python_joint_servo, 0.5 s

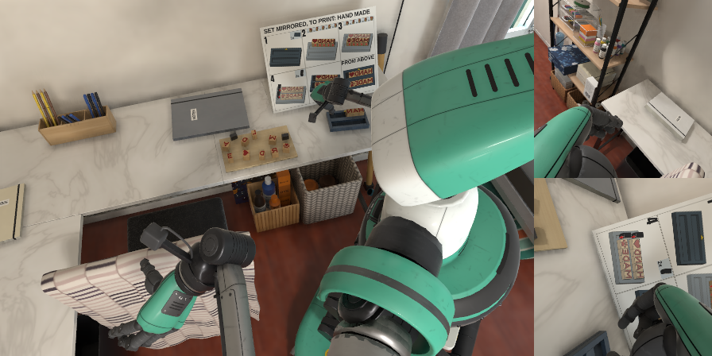R joints -1 45 6 121 8 -88 25, 428 -453 80, -17 -39 -90, 93 -36 -1, 17, tips 15 25 124, 16 70 126, 7 43 73, -10 40 64, -21 39 57. L joints 48 100 -16 144 -119 104 -13, 410 394 378, 80 6 -60, 24 -95 22, 96, tips 15 12 123, 21 -106 124, 4 -106 125, -13 -107 122, -28 -104 102. Torso joints 230. Base. Camera 91 424 981, 33 -47 -81, -86 -51 -5
right.servo_j([-0.020, 0.791, 0.102, 2.105, 0.145, -1.543, 0.444])
right.gripper.move(0.017)
right.move_thumb(0.015, 0.025, 0.124)
right.move_index(0.016, 0.070, 0.126)
right.move_middle(0.007, 0.043, 0.073)
right.move_ring(-0.010, 0.040, 0.064)
right.move_little(-0.021, 0.039, 0.057)
left.servo_j([0.846, 1.752, -0.284, 2.505, -2.069, 1.811, -0.223])
left.gripper.move(0.096)
left.move_thumb(0.015, 0.012, 0.123)
left.move_index(0.021, -0.106, 0.124)
left.move_middle(0.004, -0.106, 0.125)
left.move_ring(-0.013, -0.107, 0.122)
left.move_little(-0.028, -0.104, 0.102)
torso.move(0.230)
base.move(0.000, 0.000, 0.000)

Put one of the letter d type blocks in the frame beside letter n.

right.servo_j([0.062, 0.874, -0.016, 2.071, 0.414, -1.222, 0.074])
right.move_index(0.016, 0.069, 0.126)
right.move_middle(0.006, 0.043, 0.074)
right.move_ring(-0.010, 0.040, 0.066)
right.move_little(-0.021, 0.039, 0.060)
